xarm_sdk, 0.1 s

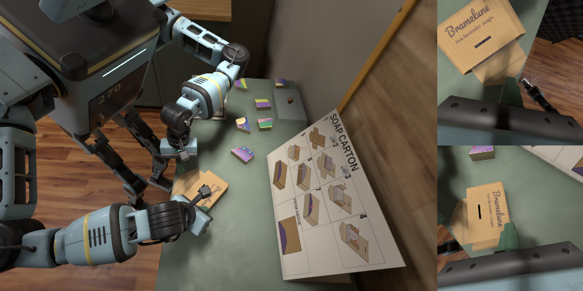R 544 -171 52, 14 56 -82, 99 -16 6, 0. L 399 -90 51, 12 -21 -97, -83 -56 2, 0. Base. Camera 673 -382 695, -26 55 -79, 87 49 5
right.set_servo_cartesian([544.2, -171.3, 51.6, 175.7, -35.0, 83.3])
right.set_gripper_position(0)
left.set_servo_cartesian([399.4, -90.3, 50.7, 178.6, -14.2, -55.4])
left.set_gripper_position(0)
base.move(0.0, 0.0, 0.0)

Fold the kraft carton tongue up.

right.set_servo_cartesian([545.0, -170.7, 42.7, 175.5, -34.5, 83.4])
right.set_gripper_position(1)
left.set_servo_cartesian([394.2, -89.9, 46.9, 176.5, -10.7, -63.0])
